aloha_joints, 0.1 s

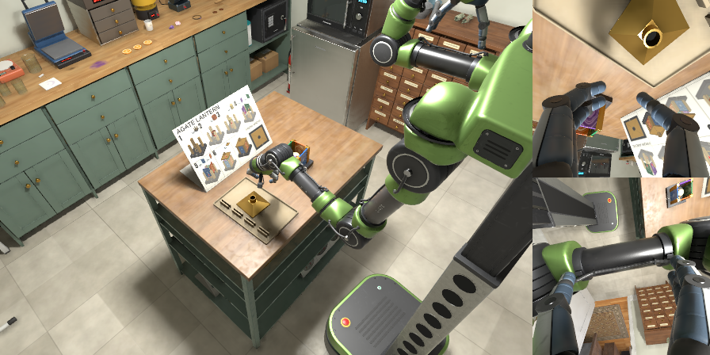R joints -4 77 128 -3 115 2, 275 -202 1552, 0 0 -100, 100 0 0, 126, tips 0 -75 146, 12 74 147, -12 74 147. L joints 2 9 97 -11 -62 -134, 630 217 986, 24 -28 -93, 78 63 1, 42, tips 0 30 145, 12 -29 146, -12 -29 146. Torso joints 756. Base. Camera -106 806 2025, 52 -42 -74, -66 -75 -3
[0.034, 0.165, 1.688, -0.187, -1.081, -2.332, 0.33, 0.000, 0.030, 0.145, 0.012, -0.029, 0.146, -0.012, -0.029, 0.146, -0.072, 1.343, 2.241, -0.051, 2.003, 0.034, 1.00, 0.000, -0.075, 0.146, 0.012, 0.074, 0.147, -0.012, 0.074, 0.147, 0.756, 0.000, 0.000, 0.000]

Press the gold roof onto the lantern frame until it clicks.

[0.128, 0.190, 1.605, -0.196, -1.084, -2.309, 0.33, 0.000, 0.030, 0.145, 0.012, -0.029, 0.146, -0.012, -0.029, 0.146, -0.072, 1.343, 2.241, -0.051, 2.003, 0.034, 1.00, 0.000, -0.075, 0.146, 0.012, 0.074, 0.147, -0.012, 0.074, 0.147, 0.756, 0.000, 0.000, 0.000]
